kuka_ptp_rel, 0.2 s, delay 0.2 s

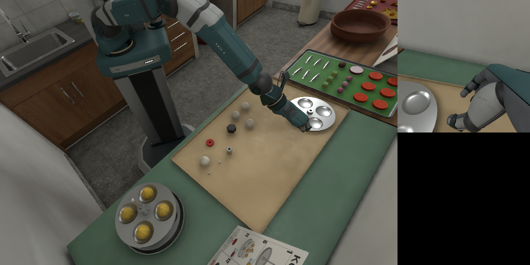R joints -49 68 68 -1 41, 535 588 80, -14 45 -88, 96 29 0, 24, tips 15 19 125, 15 74 125, 6 43 74. Torso joints 731. Camera 932 201 705, -61 3 -79, 23 96 -14

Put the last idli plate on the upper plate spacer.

PTP_REL {A1 -2.68, A2 2.39, A3 -4.09, A4 1.32, A5 -0.08}
GRIP(23.7)
